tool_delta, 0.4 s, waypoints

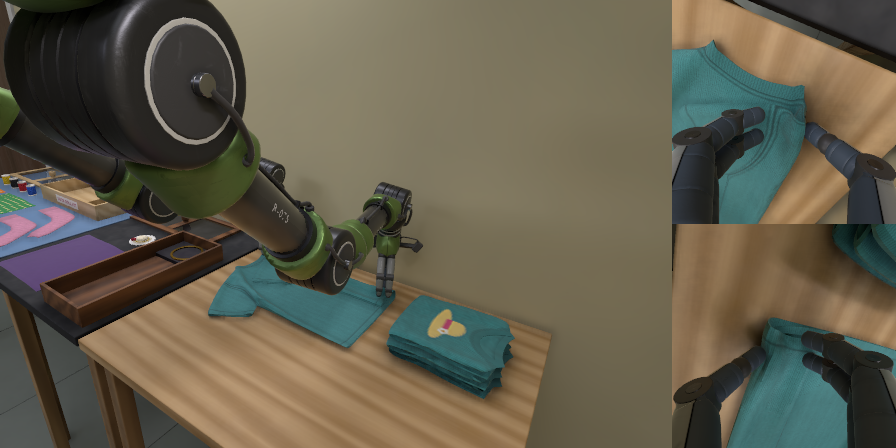R 138 525 865, -4 97 -26, -14 -26 -96, 34, tips 0 -26 145, 12 25 147, -12 25 147. L -174 524 1065, -8 97 -25, 28 26 93, 36, tips 0 27 145, 12 -26 146, -12 -26 147. Base. Camera 557, 1 38 93, 100 -3 0

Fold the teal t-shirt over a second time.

R503503459503500500499t500500500i500500500m500500500 L498495457497499500499t500500500i500500500m500500500
